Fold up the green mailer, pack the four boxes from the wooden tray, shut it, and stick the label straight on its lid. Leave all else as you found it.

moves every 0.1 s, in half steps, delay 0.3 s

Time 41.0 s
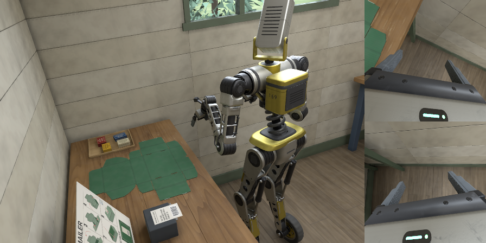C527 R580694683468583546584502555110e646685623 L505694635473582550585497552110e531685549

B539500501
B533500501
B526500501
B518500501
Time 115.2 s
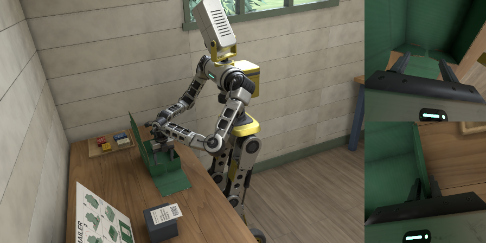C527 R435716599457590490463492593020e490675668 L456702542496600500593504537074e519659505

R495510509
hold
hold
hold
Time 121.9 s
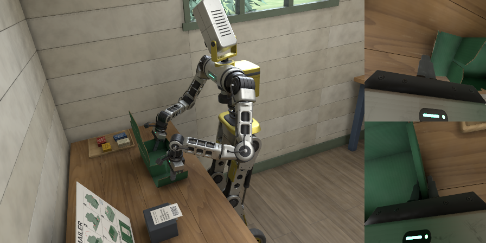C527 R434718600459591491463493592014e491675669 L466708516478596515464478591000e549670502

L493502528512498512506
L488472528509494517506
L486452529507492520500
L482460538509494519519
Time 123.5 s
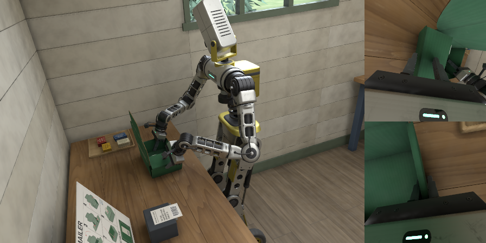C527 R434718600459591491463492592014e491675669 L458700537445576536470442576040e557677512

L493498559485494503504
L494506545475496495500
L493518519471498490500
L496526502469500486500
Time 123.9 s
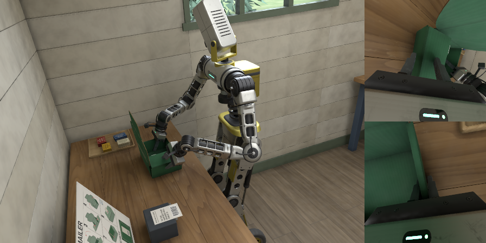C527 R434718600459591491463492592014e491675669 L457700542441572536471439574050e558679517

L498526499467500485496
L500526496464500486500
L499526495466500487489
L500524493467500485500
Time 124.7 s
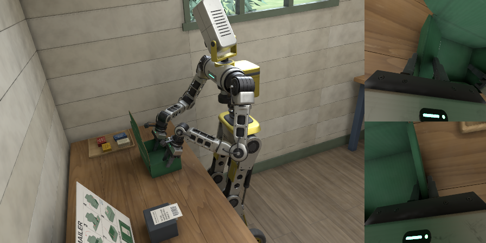C527 R434718600459591491463492592014e491675669 L457707546454589496463485592034e545680522

L500536496486500492500
L500536493491500495500
L501532491495500497497
L502522489
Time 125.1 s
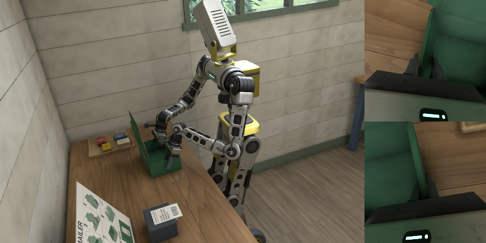C527 R434718600459591491463492592014e491675669 L457712546460590481463503593033e541680524

L504514486498500496493
L505512484498500496500
L504512481497500498490
L504510481497500498500
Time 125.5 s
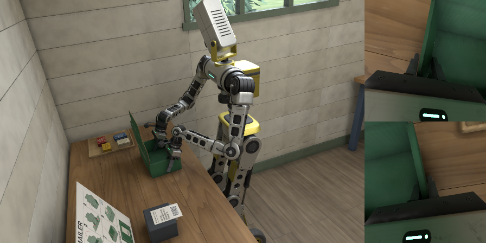C527 R434718600459591491463492592014e491675668 L457716545461590478463506593029e541680524

L502510485497500498490
L502510485497500498490
L502510489497500501491
L502510489496500500492
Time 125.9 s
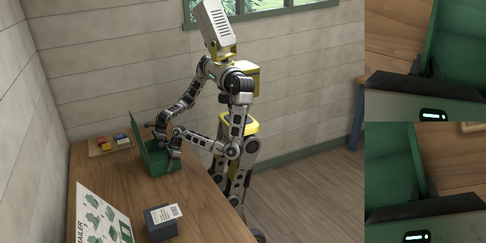C527 R434718600459591491463492592014e491675669 L458716544463590478463508593019e542680524

hold
hold
hold
L500508493496500500490
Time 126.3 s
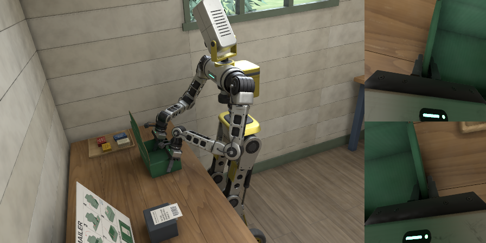C527 R434718600459591491463492592014e491675669 L458716543462590479464507593014e542680523

L500508493496500500507
L500514493494498499507
L501524491492498498500
L500532493
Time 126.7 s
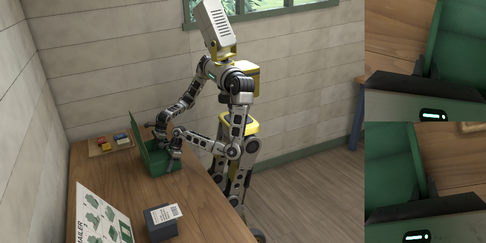C527 R434718600459591491462492592014e491675669 L458716543462590480464505593011e543680523

L500538493
L500540493495498497507
L500542493
L500540493
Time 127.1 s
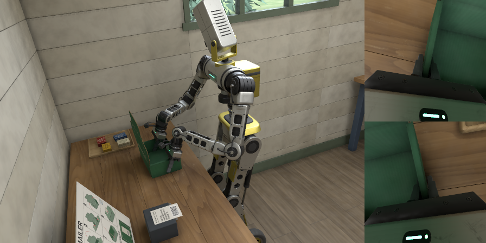C527 R434718600459591491463492592014e491675668 L458717543462590479464507593013e542680523

L500538493496500500500
hold
L500538493496500500510
L500540493496500500505
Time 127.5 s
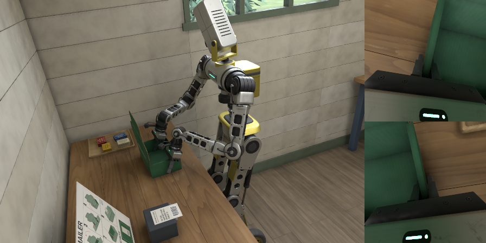C527 R434718600459591491463492592014e490675668 L458717543463590478463507593013e542680524

hold
L497538494
hold
hold
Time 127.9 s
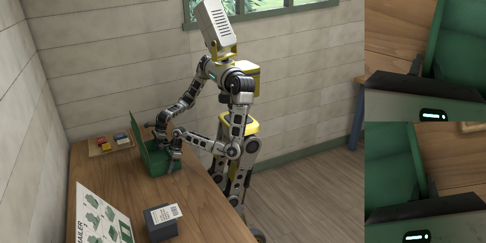C527 R434718600459591491463492592014e490675668 L459718543464591478463508593018e542680524

R495514504 L497518494495500504494
R495500504 L497500494e504498489
R495498504 L495496493
R494498503 L493498491
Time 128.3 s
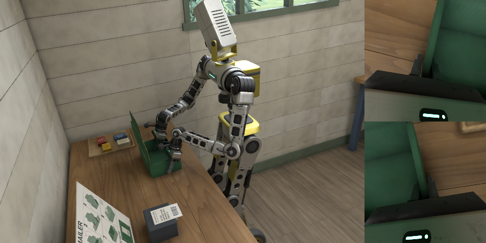C527 R434718600459591491463492592014e490675668 L459718543465591478463508593014e542680524

R480502498 L482500487497500505497
R461504491 L464502481
R444504485 L445502475497498501500
R432504481 L437502470
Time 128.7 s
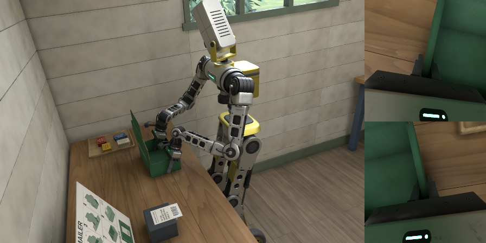C527 R434717600457590491463492593014e490675668 L458717543463590478464508593014e541680522

R430504477 L433502468
R430504477 L431502467
R427504478 L430502468
R427504478 L430502468
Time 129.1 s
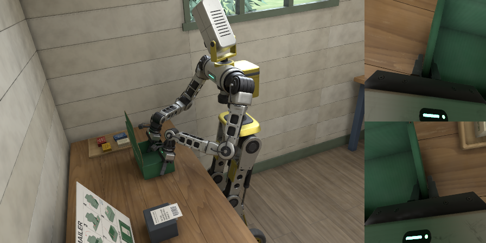C527 R422717595457590490463492592014e484672660 L446717538463590478464508593014e531677524

R429504479 L430502468
R432504478 L435502469
R445504484 L446502473
R459504490 L461502479
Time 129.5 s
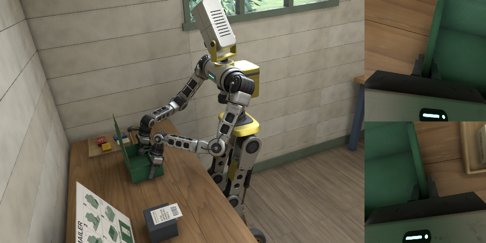C527 R407717590457590491463492592014e476666649 L432717532463590478464508593014e520672525

R476502497 L478502487
hold
hold
hold
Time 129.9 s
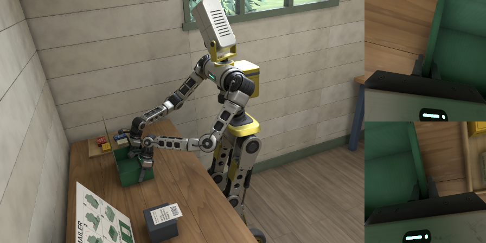C527 R398717586457590491463492592014e472660641 L422717528463590478464508593014e512668527

R496492502502502501520 L499492497496500502520
R497480501 L499478497
R497460498501500503500 L497458501499500502500
R501444498499498502500e487490518 L497438501502502501500
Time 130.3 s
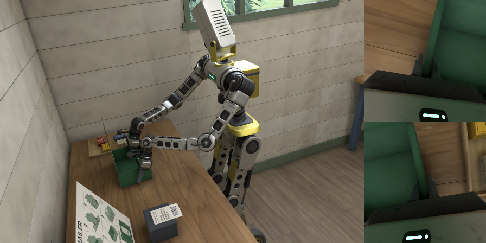C527 R397716586457590491463492593015e472660641 L421716528463590477464509593033e513668527

R503422502499496502500 L502418497502506501500
R509408505497492501511 L511404490501512503500
R521406512495486501500 L526402476501522505500e519490444
R535410523494480503510 L541410462505530507500
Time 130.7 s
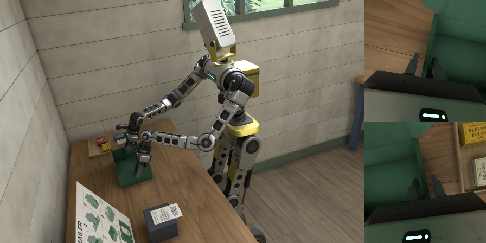C527 R397704586456589491462491592034e470658644 L421703528462590478466508594034e512666524

R546416529492478502500 L550418455505534507500
R547416530492476502511 L552420454505536507500
R549420531491474504500 L552422454505536507500
R549420531491474504511 L553420452505536507500
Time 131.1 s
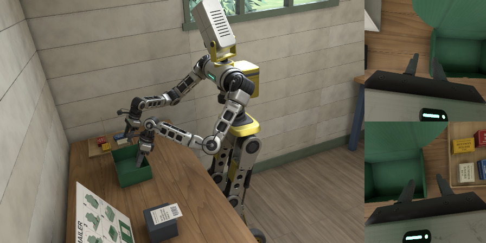C527 R404684590456588480451495587055e469659656 L429683520453588489485505599034e519664511

R549418531492474502500 L553420452505536507500
R549420531492476502505 L552424454505536507500
R541436524492480502500 L542438464505530507500
R529456517495484501500 L531454474504520505500
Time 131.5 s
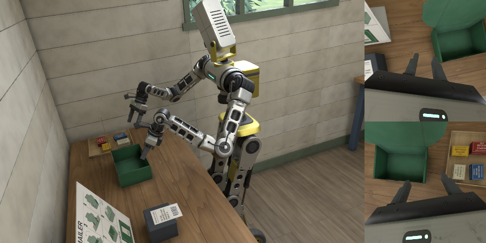C527 R415666597458585467435498576077e470657668 L441666510447585505511502599034e529659498

R514476508 L517476487502510501500
hold
hold
hold
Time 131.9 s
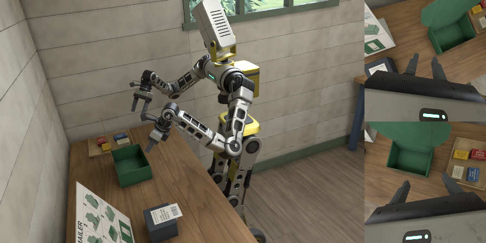C527 R421655601461582459427499568082e470655673 L448655505446583515527500596034e534655492

hold
hold
R500500500 L500500500
R502498501 L501500498
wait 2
L500500500
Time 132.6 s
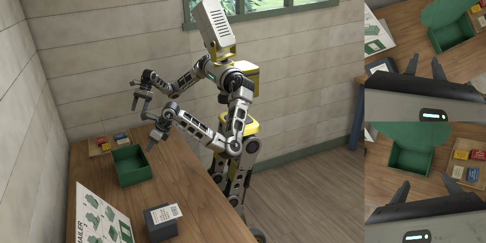C527 R421655601461583459427500568082e469655673 L448655505446583515527500596034e534655492

hold
B503500500
B513500500
B521500500
B520500500
hold
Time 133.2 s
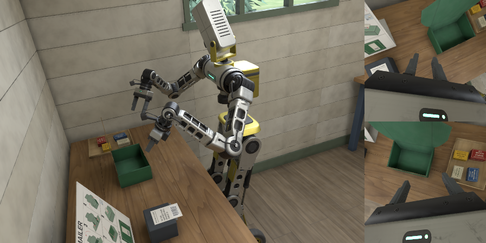C527 R420654601461582459427500568082e467655672 L447655504446583515527500596034e532655491

hold
hold
hold
hold
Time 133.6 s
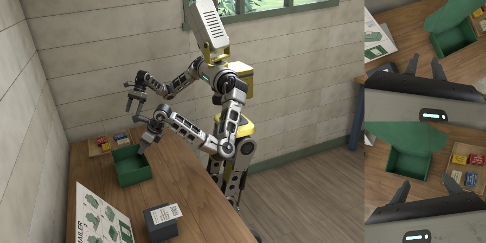C527 R414655599461583459427500568082e462655671 L441655502446583515527500596034e527655490

hold
hold
R500504500 L500504500
R500514500e500514500 L500514500e500514500
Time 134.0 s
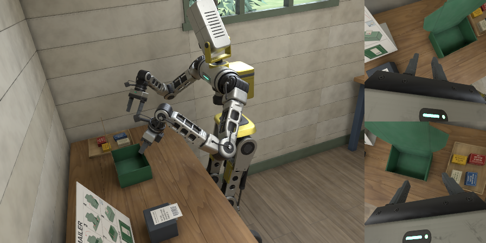C527 R415655599461583459427500568082e463655671 L441655503446583515527500596034e527655490

R500526500e498528499 L500526500e498528499
R500538500e498538499 L500538500e498538499
R500546500e502544501 L500546500e502544501
R500556500e505548503 L500554500e506548501
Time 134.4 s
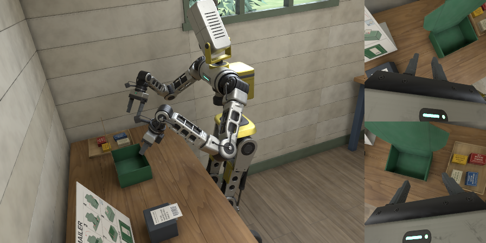C527 R415658600461583459427500568082e463658671 L441658503446583515527500596034e527658490

R500550500e503546502 L500550500e503546502
R500542500e500542500 L500544500e500542500
R500538500e498540499 L500540500e498540499
R500540500e500542500 L500540500e500542500
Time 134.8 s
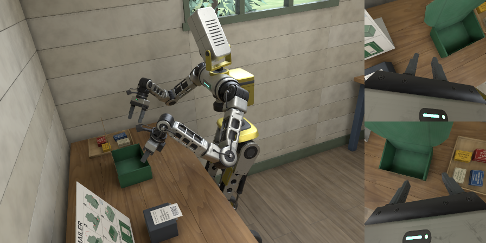C527 R415669600461583459427500568082e463668671 L441669502446583515527500596034e528668490

R500542500e500542500 L500542500e500542500
R500542500e500542500 L500542500e500542500
R500540500e500540500 L500540500e500542500
R500538500e498540499 L500538500e500540500
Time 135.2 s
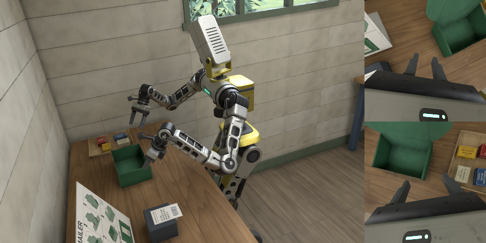C527 R415678600461583459427500568082e463678671 L441678503446583515527500596034e528677490

R500540500e498540499 L500540500e500540500
R500542500e500542500 L500542500e500542500
R500544500e500542500 L500544500e500542500
R500540500e500542500 L500540500e500542500
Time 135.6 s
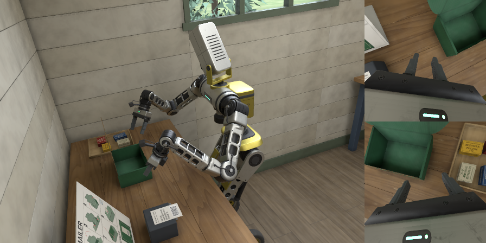C527 R415687600461583459427500568082e463686671 L441687503446583515527500596034e528686490

R500532500e497538498 L500532500e496538500
R500520500e495528497 L500520500e494528499
hold
R500502500 L500502500
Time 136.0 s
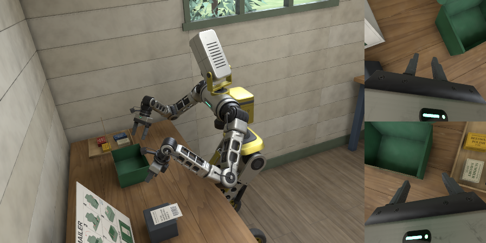C527 R415695600461583459427500568082e463695671 L441696502446583515527500596034e527695490

hold
hold
hold
R484504516502508497500
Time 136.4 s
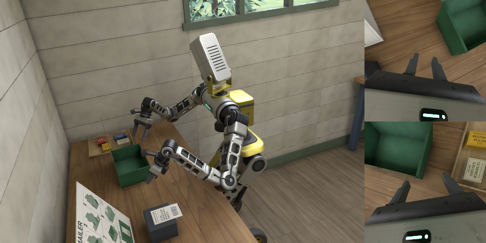C527 R415696599461583459427500568082e463697671 L441697503446583515527500596034e527697490

R465506533503516495500
R448508549505522491500
R441510558506526490497
R436510562508530491500
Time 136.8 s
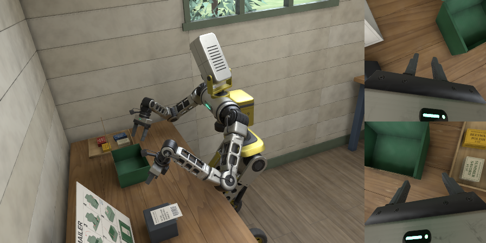C527 R411697603461584462431500573082e462696672 L441697503446583515527500596034e527697490

R435510564508530491500
R435510564508530491500
R439510561506528490500
R450508550505524491500
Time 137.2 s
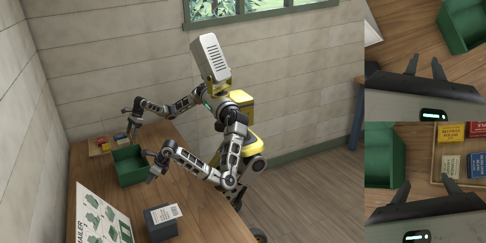C527 R397699616461589475448501585079e460692673 L441697503446583515527500596034e527697490

R464506534506518494500
R481502517
hold
hold
